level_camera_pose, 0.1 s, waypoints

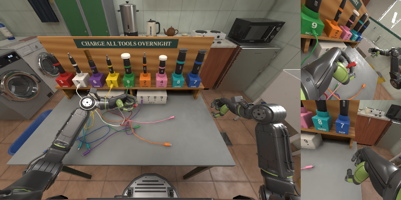R 338 443 345, -43 89 17, 28 -5 96, 17, tips 17 25 107, 17 69 107, 6 44 74, -10 40 66, -21 39 60. L -75 399 334, 87 30 -40, -42 1 -91, 4, tips 19 -33 107, 18 -58 109, 6 -45 62, -11 -44 55, -23 -42 50. Base. Head 0 46. Camera 557, 0 72 70, 100 0 0
R584611336457589517528495596017t500500500i500500500m500500500r500500500l500500500 L481600334587530460458501409004t500500500i500500500m500500500r500500500l500500500 B500500500 E500500

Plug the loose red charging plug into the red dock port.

Rm500500499l500500499 L461592337593525473472500404001t502481489i504518488l501501500 E499500
